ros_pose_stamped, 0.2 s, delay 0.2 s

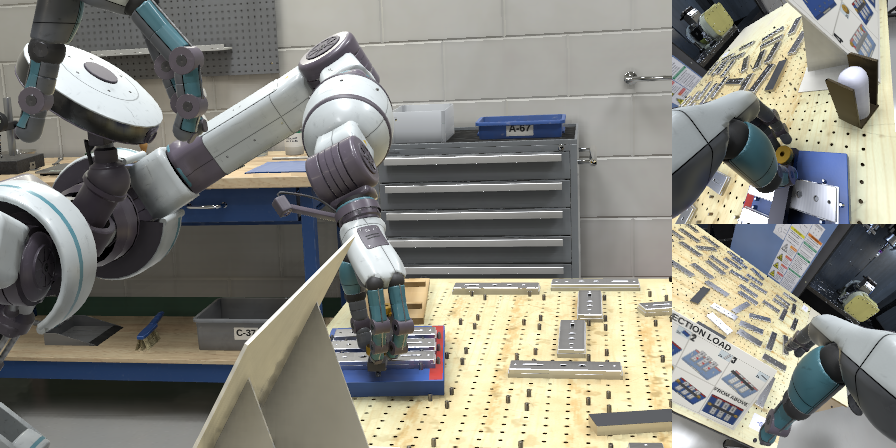R 560 -810 444, 0 0 -100, 100 0 0, 119, tips 21 -14 152, 30 130 154, 6 130 155. L 657 -236 72, -1 1 -100, -63 77 1, 36, tips 21 -30 153, 34 -86 154, 9 -86 154. Camera 944 -1650 521, -22 96 -19, 97 22 -6
right_pose: {position: {x: 0.5596, y: -0.8102, z: 0.4439}, orientation: {x: 0.707, y: 0.707, z: 0.000, w: 0.000}}
right_gripper: {position: 0.1190}
right_thumb: {thumb_x: 0.0213, thumb_y: -0.0136, thumb_z: 0.1519}
right_index: {index_x: 0.0299, index_y: 0.1296, index_z: 0.1536}
right_middle: {middle_x: 0.0058, middle_y: 0.1303, middle_z: 0.1545}
left_pose: {position: {x: 0.6573, y: -0.2364, z: 0.0720}, orientation: {x: 0.336, y: -0.942, z: -0.007, w: 0.003}}
left_gripper: {position: 0.0360}
left_thumb: {thumb_x: 0.0213, thumb_y: -0.0296, thumb_z: 0.1534}
left_index: {index_x: 0.0338, index_y: -0.0861, index_z: 0.1545}
left_middle: {middle_x: 0.0089, middle_y: -0.0858, middle_z: 0.1543}

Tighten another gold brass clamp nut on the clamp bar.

right_pose: {position: {x: 0.5608, y: -0.8097, z: 0.4437}, orientation: {x: 0.708, y: 0.706, z: 0.000, w: 0.000}}
right_thumb: {thumb_x: 0.0212, thumb_y: -0.0135, thumb_z: 0.1519}
right_index: {index_x: 0.0300, index_y: 0.1295, index_z: 0.1536}
right_middle: {middle_x: 0.0057, middle_y: 0.1302, middle_z: 0.1545}
left_pose: {position: {x: 0.6596, y: -0.2383, z: 0.0723}, orientation: {x: 0.626, y: -0.780, z: -0.002, w: -0.001}}
left_gripper: {position: 0.0361}
left_thumb: {thumb_x: 0.0211, thumb_y: -0.0296, thumb_z: 0.1534}
left_index: {index_x: 0.0338, index_y: -0.0853, index_z: 0.1545}
